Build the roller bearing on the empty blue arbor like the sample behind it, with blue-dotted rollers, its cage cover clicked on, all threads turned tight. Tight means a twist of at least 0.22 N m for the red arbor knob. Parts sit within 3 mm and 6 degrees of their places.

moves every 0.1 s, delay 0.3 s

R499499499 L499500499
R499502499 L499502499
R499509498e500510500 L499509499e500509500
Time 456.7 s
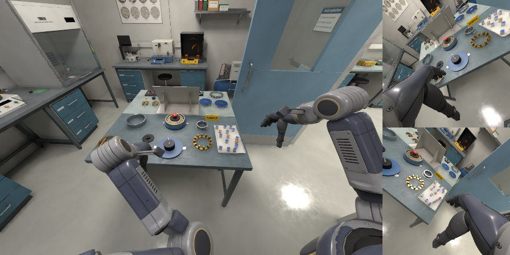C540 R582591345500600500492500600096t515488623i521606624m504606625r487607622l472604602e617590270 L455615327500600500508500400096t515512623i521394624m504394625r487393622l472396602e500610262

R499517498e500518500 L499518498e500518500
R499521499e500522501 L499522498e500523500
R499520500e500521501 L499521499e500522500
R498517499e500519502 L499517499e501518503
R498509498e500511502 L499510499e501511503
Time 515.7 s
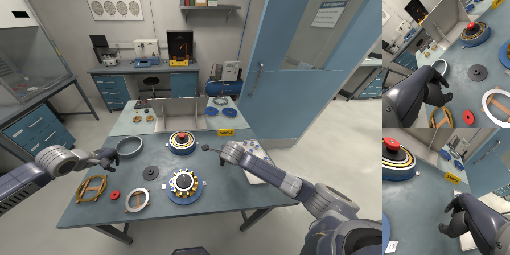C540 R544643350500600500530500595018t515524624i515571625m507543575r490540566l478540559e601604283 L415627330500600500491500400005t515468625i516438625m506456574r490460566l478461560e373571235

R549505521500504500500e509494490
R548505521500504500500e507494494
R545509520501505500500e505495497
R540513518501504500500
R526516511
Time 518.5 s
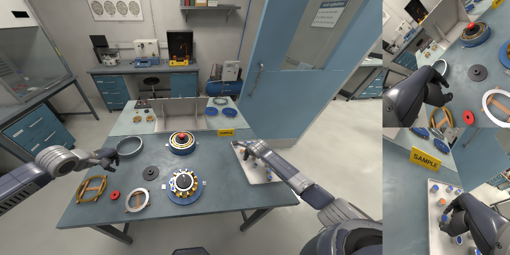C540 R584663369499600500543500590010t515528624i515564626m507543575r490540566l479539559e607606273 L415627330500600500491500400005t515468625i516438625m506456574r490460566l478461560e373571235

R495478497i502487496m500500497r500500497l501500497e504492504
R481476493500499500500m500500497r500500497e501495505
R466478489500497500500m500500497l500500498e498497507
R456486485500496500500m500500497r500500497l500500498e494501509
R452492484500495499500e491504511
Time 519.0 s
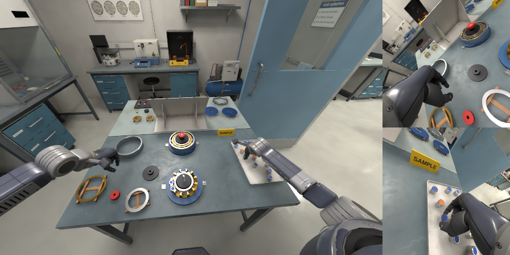C540 R583658369499600500543500590009t515529624i515562625m507543572r490540563l479539556e608603273 L415627330500600500491500400005t515468625i516438625m506456574r490460566l478461560e373571235

R450495483500495500500m500500497r500501497l500501498e488506513
R451494484500495500500e486505515
R452494484500495500500m500500497r500501498l500501498e484504518
R452495483499495500500e482504519
R452495483499496500500m500501498r500501499l500501499e479504521
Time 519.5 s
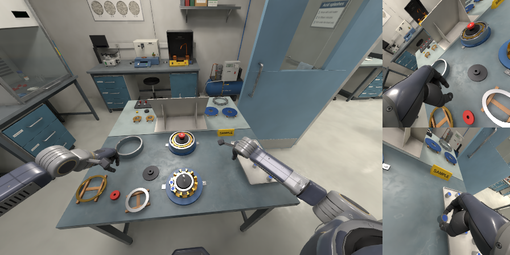C540 R557651361500600501535499594009t515529624i515563625m507544567r490540559l479540553e604605280 L415627330500600500491500400005t515468625i516438625m506456574r490460566l478461560e373571235

R451494484500496500500e477503522
R451494484500495500500e475502522
R451494483500495501500m500501499r499501499l500501499e472502521
R452495483500495501500e470501521
R452495483500495500500e467500521
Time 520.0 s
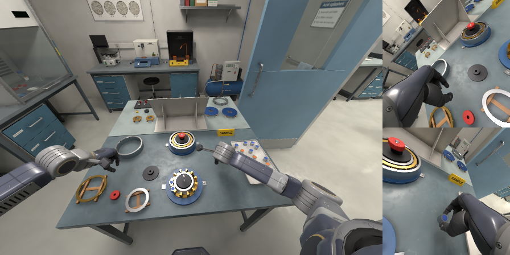C540 R531648352500600500527500596009t515529624i515563625m507544564r490541557l478541551e592607291 L415627330500600500491500400005t515468625i516438625m506456574r490460566l478461560e373571235

R452494484500495500500e464498520
R452494484500496501500e462497519
R452495484500496501500e461497517
R453495484500495500500e459496514
R455497484500495500500e460495510
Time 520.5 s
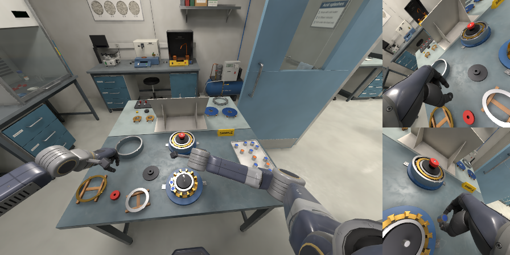C540 R504645343500600500518500598010t515529624i515563625m507545563r490542556l478542551e573607302 L415627330500600500491500400005t515468625i516438625m506456574r490460566l478461560e373571235

R459502485500496501500e464497506
R474510490500497501500
R489515495
R499511498
hold
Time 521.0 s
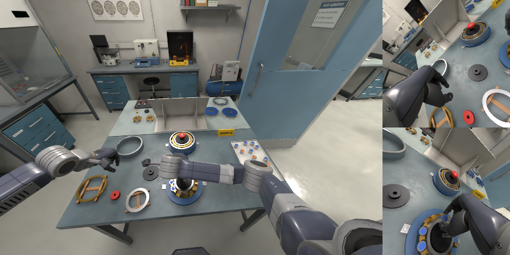C540 R479645335500600500510500599010t515529624i515563625m507545563r490542556l478542551e555605307 L416627330500600500491500400005t515468625i516438625m506456574r490460566l478461560e374571235

hold
hold
hold
hold
hold
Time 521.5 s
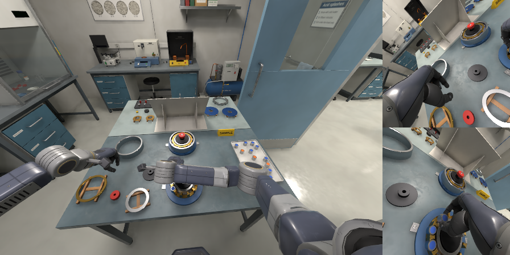C540 R478649335499600500510500600010t515529624i515563625m507545563r490542556l478542551e554607306 L416627330500600500491500400005t515468625i516438625m506456574r490460566l478461560e373571235

hold
R502499499
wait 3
R500504500
R500510501t501511497i501490497r500501500
R500513500t500504499i500497499
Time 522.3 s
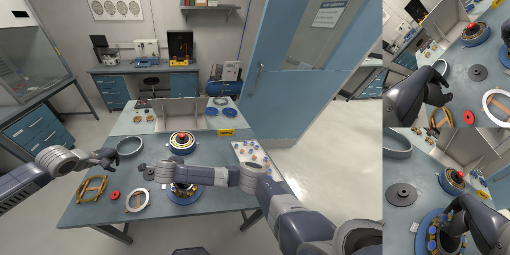C540 R478649335499600500510500600010t515529624i515563625m507545563r490542556l478542551e554607306 L416627330500600500491500400005t515468625i516438625m506456574r490460566l478461560e373571235

R500511499t500499500i500501500r500499500
R501506499t500498500i500502500r500499500
Rt500497500i500503500
Rt500496500i500504500m500500501l500500501
R501498499i500505500m500501503r500498503l500499501
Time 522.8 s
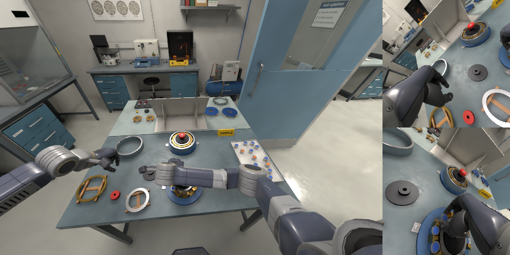C540 R478654335499600500510500600012t515528624i515564625m507545563r490542556l478542551e554609304 L416627330500600500491500400005t515468625i516438625m506456574r490460566l478461560e373571235

R501488499m500498507r500499506l501498505
R502476500m499498508r500499505l501498506e498489508
R505464501i500501500m499498507e500484511
R511459504r500500502l500500503e505484510
R525472513m500500502r500500502e519491505
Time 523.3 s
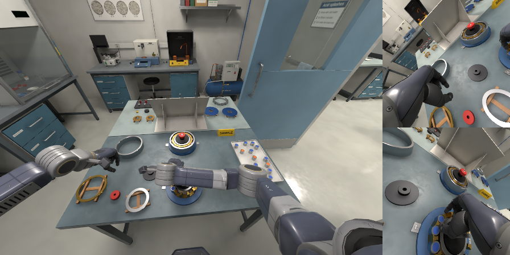C540 R478651335499600500510500600018t515524624i515569625m507544568r490540560l478540554e554606306 L416627330500600500491500400005t515468625i516438625m506456574r490460566l478461560e373571235

R539490521m500501502r500500502l500500502e534497498
R546501525500499500500r500500502e541501492
R547504525r500500502e540502489
R546505525r500500502e538501487
R545505524l501499501e535500486
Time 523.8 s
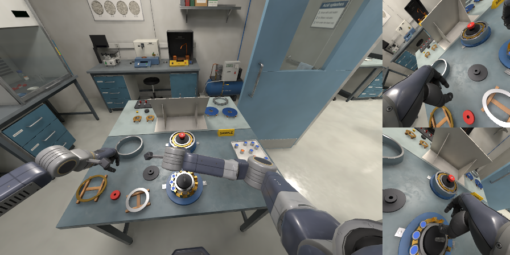C540 R490638343499600500510500600018t515524624i515571625m506543574r490540564l478540558e568603307 L416627330500600500491500400005t515468625i516438625m506456574r490460566l478461560e374571235

R546505524501499499500e532500485
R546505525e530499484
R546505525e526497485
R546505525500500500500e523497485
R546505525e521497486
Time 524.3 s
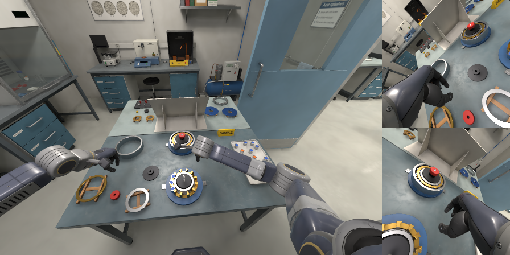C540 R515641357500600500508500600018t515524624i515571625m506544574r490540566l479539560e587603298 L415627330500600500491500400005t515468625i516438625m506456574r490460566l478461560e373571235

R546505525e518496488
R546505525500499500500e515495490
R545505525e513494492
R545505525e511494495
R545504525e508494497
